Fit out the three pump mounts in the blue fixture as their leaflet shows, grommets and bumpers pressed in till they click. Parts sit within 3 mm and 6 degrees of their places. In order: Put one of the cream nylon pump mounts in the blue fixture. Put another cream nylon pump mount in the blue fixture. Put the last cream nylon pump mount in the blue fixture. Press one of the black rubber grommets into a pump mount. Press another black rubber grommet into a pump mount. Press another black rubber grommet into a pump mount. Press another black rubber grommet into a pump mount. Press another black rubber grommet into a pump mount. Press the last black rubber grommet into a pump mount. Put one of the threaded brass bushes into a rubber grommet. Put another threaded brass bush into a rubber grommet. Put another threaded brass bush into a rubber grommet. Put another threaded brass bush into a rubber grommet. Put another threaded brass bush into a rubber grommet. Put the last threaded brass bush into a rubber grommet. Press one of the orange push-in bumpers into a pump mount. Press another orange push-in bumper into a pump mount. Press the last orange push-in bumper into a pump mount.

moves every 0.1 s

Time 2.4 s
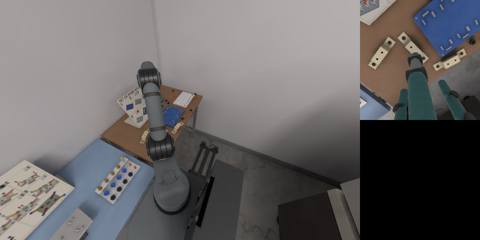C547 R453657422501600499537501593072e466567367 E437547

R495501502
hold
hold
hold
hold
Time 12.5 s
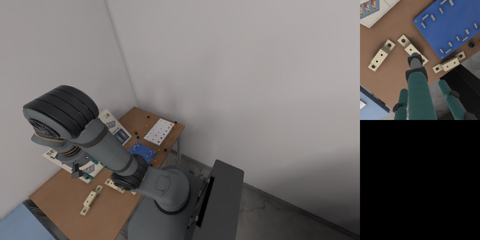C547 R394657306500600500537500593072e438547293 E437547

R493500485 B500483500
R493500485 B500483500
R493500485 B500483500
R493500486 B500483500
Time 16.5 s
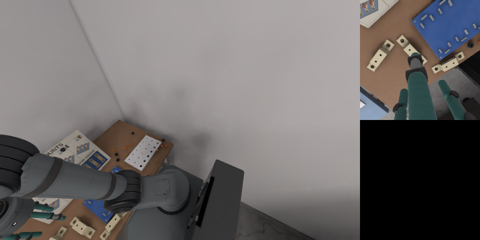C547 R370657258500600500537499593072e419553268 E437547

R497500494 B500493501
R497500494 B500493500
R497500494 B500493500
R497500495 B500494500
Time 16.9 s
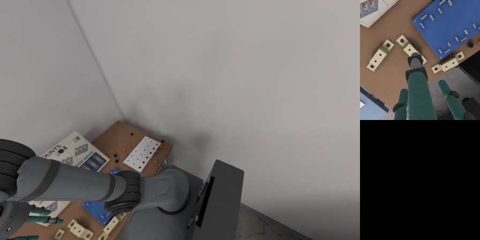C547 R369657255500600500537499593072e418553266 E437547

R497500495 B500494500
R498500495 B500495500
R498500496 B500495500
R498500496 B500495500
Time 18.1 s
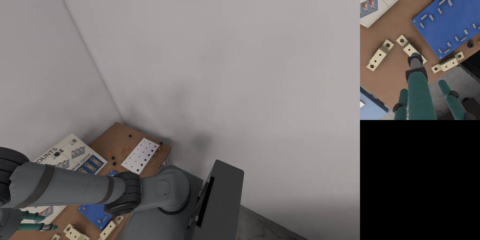C547 R366657250500600500537500593072e416555263 E437547

R499500498
R499500499 B500499500
hold
B500499500
hold
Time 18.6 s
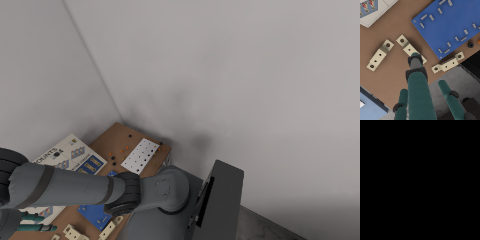C547 R366658250500600500537499593072e416555263 E437547

R500500500
hold
hold
R500501500
R500506500e500506500
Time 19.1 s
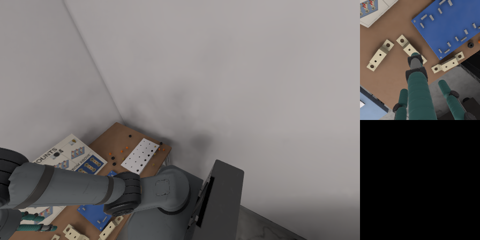C547 R366658250500600500537500593072e416555263 E437547

R500513500e500514500
R500520500e500520500
R500525500e499522500
R500527500e498523499
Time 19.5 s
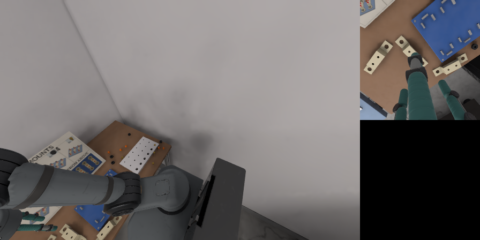C547 R366659250500600500537500593072e416555263 E437547

R500525500e499522500
R500521500e500521500
R500519500e501520500
R500520500e501520500
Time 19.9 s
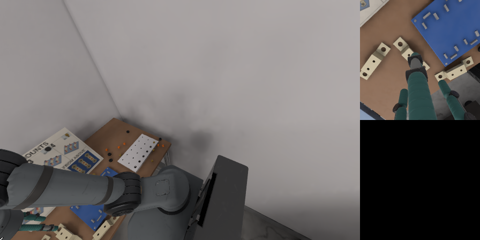C547 R366659250500600500537500593072e415555263 E437547

R500521500e500521500
R500521500e500521500
R500518500e501520501
R500513500e503518501
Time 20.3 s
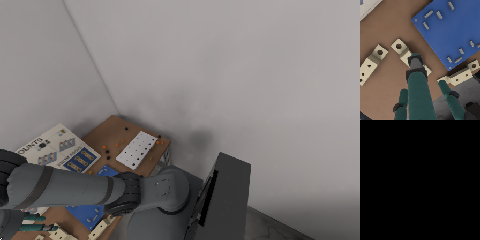C547 R366659250500600500537500593072e415555263 E437547

hold
hold
hold
hold
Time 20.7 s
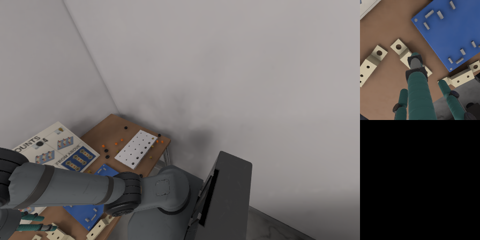C547 R366657250500600500537500593072e416555263 E437547

R500501500
E502500
E515502
E541506
E574510
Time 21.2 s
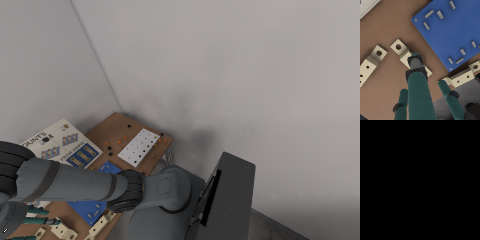C548 R368657258500600500543500590072e418555268 E440547

E606515
E631518
E645520
E648520
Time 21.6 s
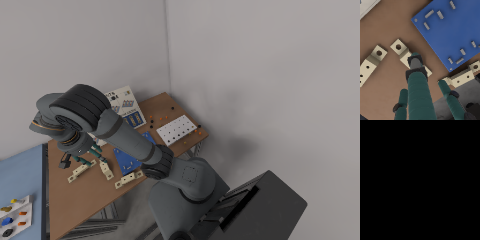C552 R398656318500600500581500559072e447553302 E469551

E639519
E618516
E588512
E553507
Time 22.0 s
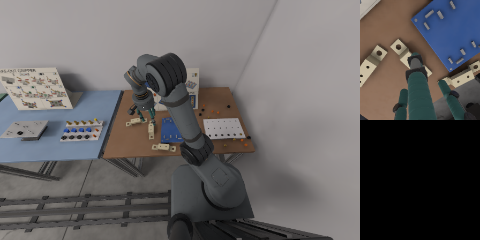C555 R453655355500600500599500513072e488552318 E497555

hold
hold
hold
hold
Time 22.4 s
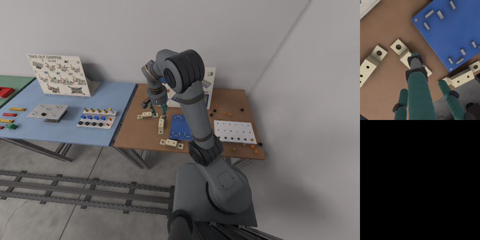C556 R470654360500600500600500499072e500551319 E505556

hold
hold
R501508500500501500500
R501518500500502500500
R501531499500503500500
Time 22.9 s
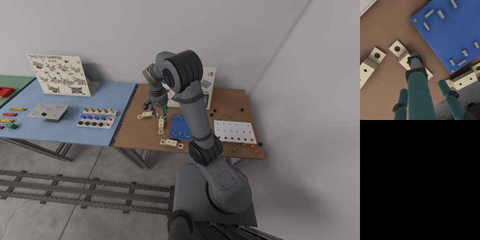C556 R470659360501600500600499498072e499552320 E505556

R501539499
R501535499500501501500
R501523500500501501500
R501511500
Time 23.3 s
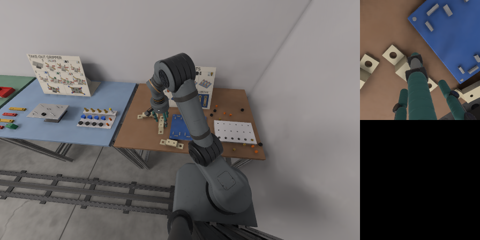C556 R470672360500600499600500496072e496557325 E505556

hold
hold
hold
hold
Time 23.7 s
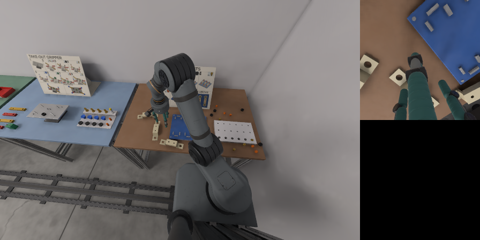C556 R470672360500600500600500495072e495557326 E505556

hold
hold
hold
R493501495
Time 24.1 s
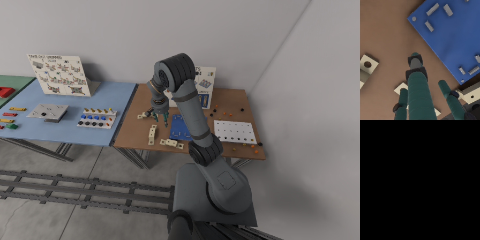C556 R470672360500600500600500495072e495557325 E505556

R486503490
R482504487
R484503488501499500500
R491501493
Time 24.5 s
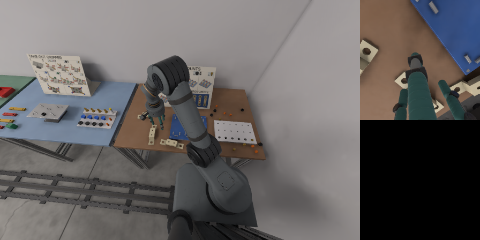C556 R464674355500600500600500496072e491558323 E505556

R497500497
hold
hold
R496500494
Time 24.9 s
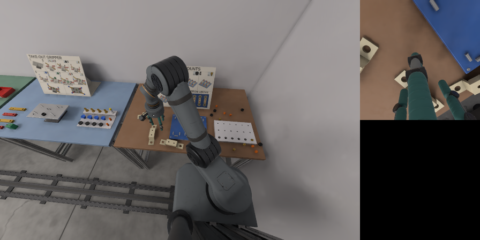C556 R463674354500600501600500496072e490558322 E505556

R491501487
R484501477
R480501471
R483500474
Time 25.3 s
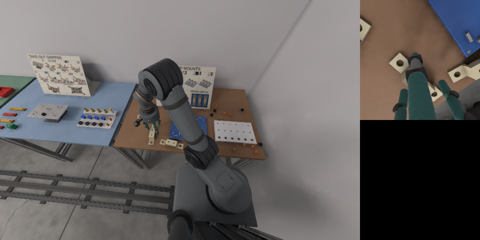C556 R456674344500600501600500496072e486557317 E505556

R488500483
R495500492499500500500
hold
hold
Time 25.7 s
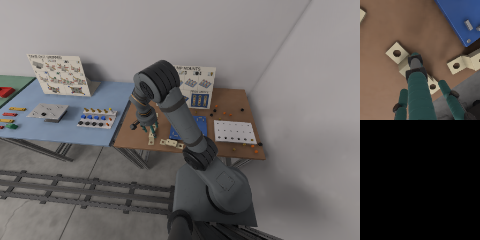C556 R454674341500600500600500496072e484556314 E505556

R500506501
R500511501
R500513501
R500512500
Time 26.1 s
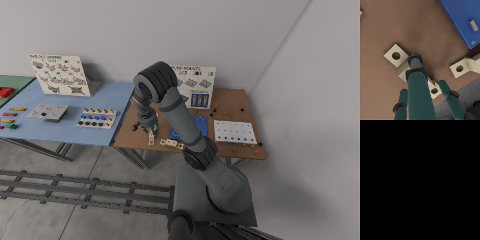C556 R454679341500600500600500496072e482558316 E505556

R500507500
hold
hold
R500500500500500500460
R500500500500500500460
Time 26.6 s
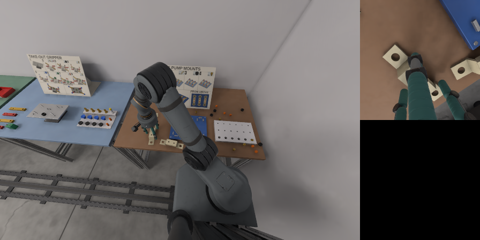C556 R454680341500600500600500496071e481559317 E505556

R500500500500500500460
R500500500500500500460
R500500500500500500460
R499500500500500500460
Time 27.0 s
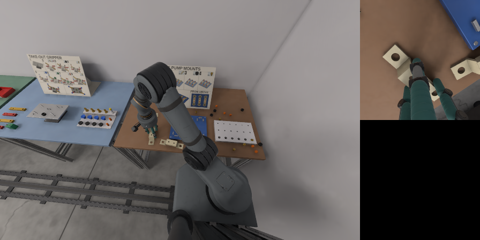C556 R454680341500600500600500496050e481559317 E505556

R499500500500500500490
R500500500500500500490
R500500500500500500490
hold
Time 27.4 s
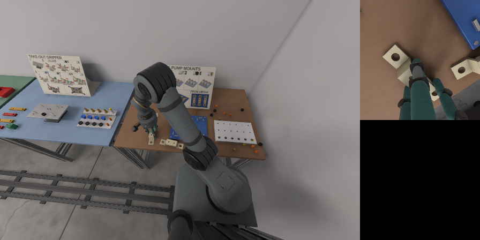C556 R454680341500600500600500496049e481559317 E505556

hold
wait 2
R500492500
R503483501
R518479503
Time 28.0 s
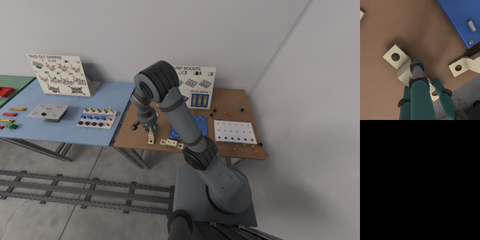C556 R455675342500600500600500496049e483557316 E505556

R535480505
R547487507500501500500
R554495508
R555499508499501499500
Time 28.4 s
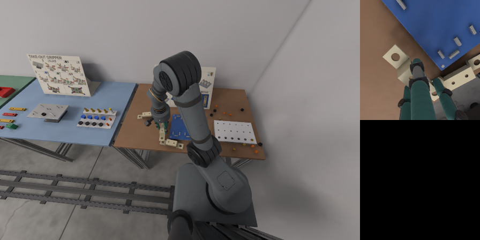C556 R476671344499600501600501495049e497551315 E505556

R555498508499501499500
R556498508500502499500
R556498508
R555498508
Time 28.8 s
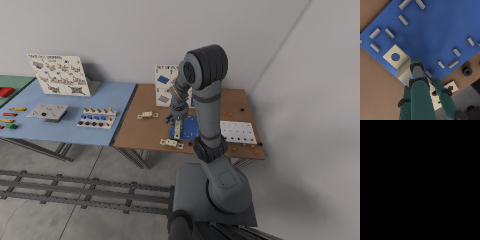C556 R496670347499600501600501494049e513547317 E505556

R555498508499501499500
R556498508
R556498508500502499500
R554498508
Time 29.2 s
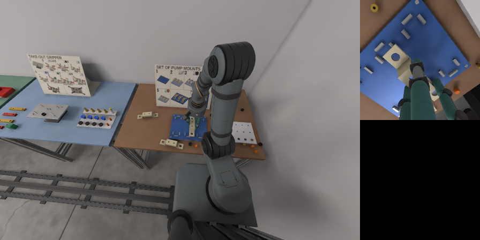C556 R523669351499600500600501492049e529546318 E505556

R550499507
R534504505
R517509503
R505508501
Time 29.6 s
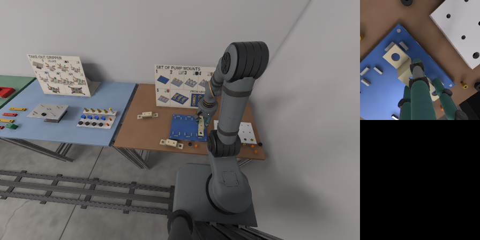C556 R536671353500600500600500491049e538547321 E505556

hold
hold
hold
R499504500500501500500
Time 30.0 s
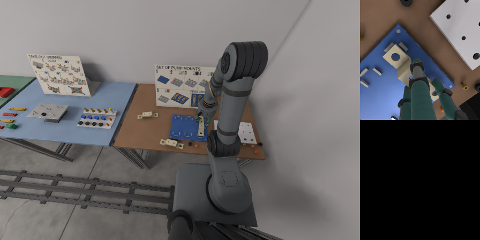C556 R536671353500600500600500491049e538547322 E505556

R499508499
R499509499500501500500
R499508499
R500507500
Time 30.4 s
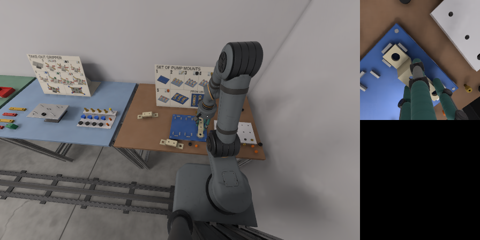C556 R535675353500600500600500490049e537548325 E505556

R500506501500500500521
R500504500
hold
hold
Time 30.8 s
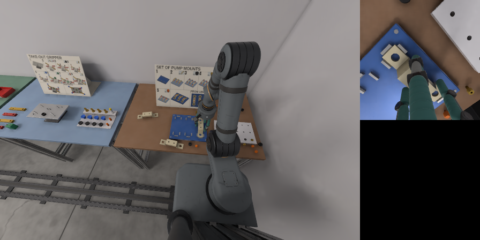C556 R535677353500600500600500490067e537549327 E505556

hold
hold
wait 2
R500492500
R499483500
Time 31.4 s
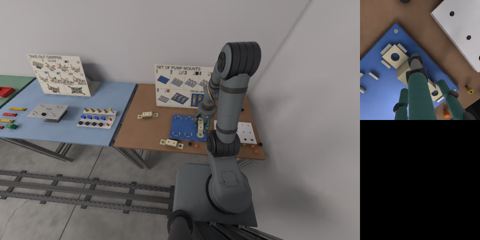C556 R535675353500600500600500490070e537549326 E505556

R497470498500499500500
R492464494500498500503
R477476486500495500503
R465494478500492500500
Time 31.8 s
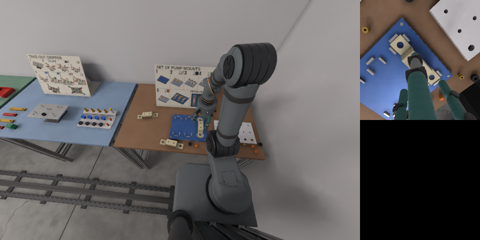C556 R531663350500600501600500494073e536544312 E505556

R466504479499493500500
R474505485499495500500
R480505488499496500500e494501500
R480505488500495501500e502501502
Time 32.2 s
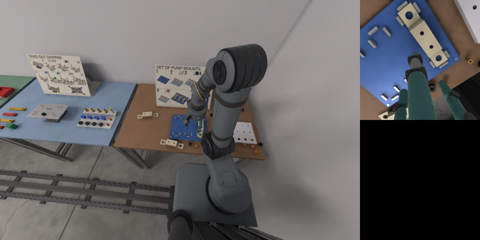C556 R519665343501600500600499502073e530543309 E505556

R474507484500494501500e500502504
R464509477499493501500e490503504
R457511473499491501500e480505502
R455512473499490501500e475506500
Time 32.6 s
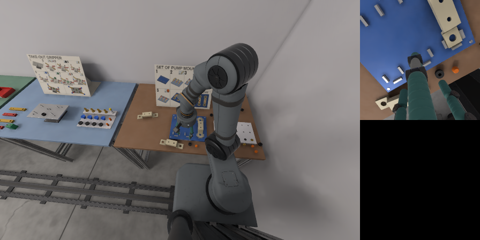C556 R505669334501600501599499513073e525545310 E505556

R457511473499491501500e473507499
R458510474499491501500e474508497
R465509478499492502500e479508497
R476506484499495502500e487508498
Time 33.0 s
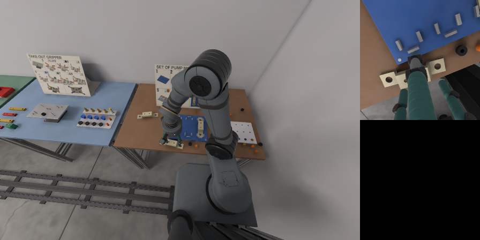C556 R488673324501600501597499526073e513548309 E505556

R487503492499497502500e495504499
Re500503501
hold
R500500500
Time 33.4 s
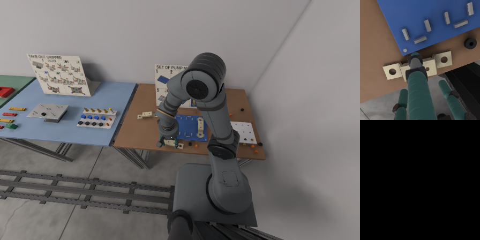C556 R484674322500600500596500529073e512549309 E505556

R499500500500500500500
R500503500
R500509501
R500513501
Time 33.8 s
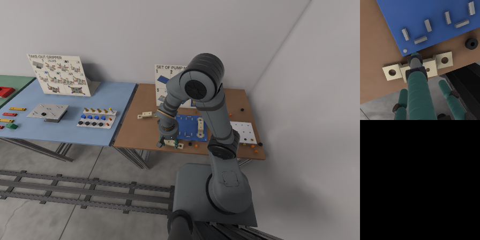C556 R484676322500600500596500528073e511550310 E505556

R500513500e493510505
R500509500
R501504500
hold
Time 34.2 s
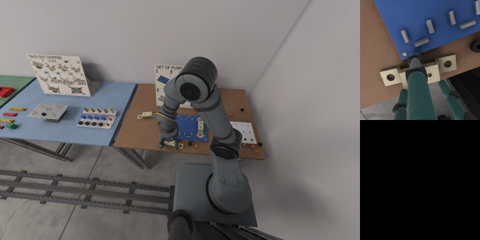C556 R484680322500600500596500529073e508553311 E505556

hold
R500500500500500500460
R500500500500500500460
R500500500500500500460
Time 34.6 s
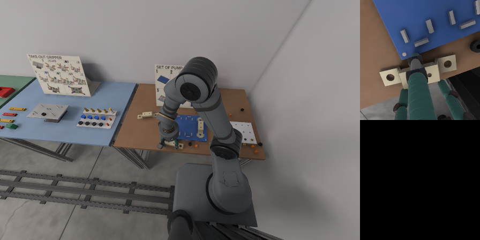C556 R485680322500600500596500528067e508553311 E505556

R500500500500500500460
R500500500500500500460
R500500500500500500460
R500500500500500500490
